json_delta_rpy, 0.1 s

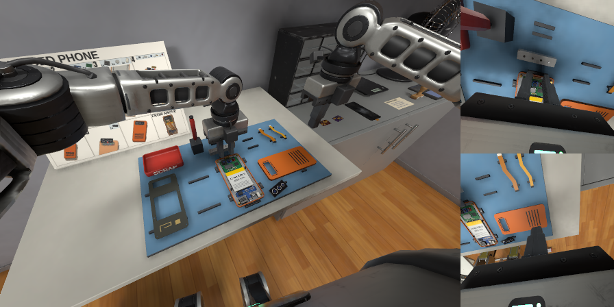R 408 -329 140, 0 0 -100, 16 -99 0, 0. L 457 -98 38, 0 0 -100, 16 -99 0, 21. Base. Head -15 47. Camera 117 -20 411, 65 -17 -74, -26 -97 0

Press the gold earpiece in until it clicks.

{"left": {"grip": 0.00}}
